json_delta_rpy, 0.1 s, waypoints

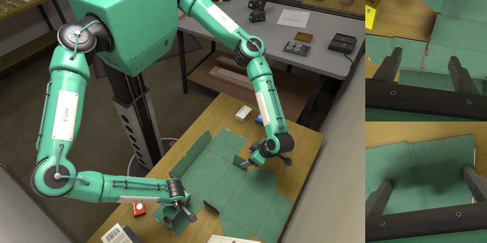R 481 -336 875, 1 0 -100, 0 -100 0, 107. L 599 7 956, -45 -1 -89, 1 -100 1, 70. Base. Camera 758 -548 1843, -45 48 -76, 79 61 -8

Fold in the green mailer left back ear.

{"right": {"position": {"x": -1.0, "y": -0.1, "z": -10.1}, "rotation": {"roll": -0.2, "pitch": 0.1, "yaw": 0.1}, "grip": 0.99}, "left": {"position": {"x": -9.7, "y": -1.6, "z": -21.0}, "rotation": {"roll": -0.1, "pitch": -0.5, "yaw": 0.0}, "grip": 0.53}, "base": {"forward": -0.2, "left": -0.1, "turn_left": 0.0}}
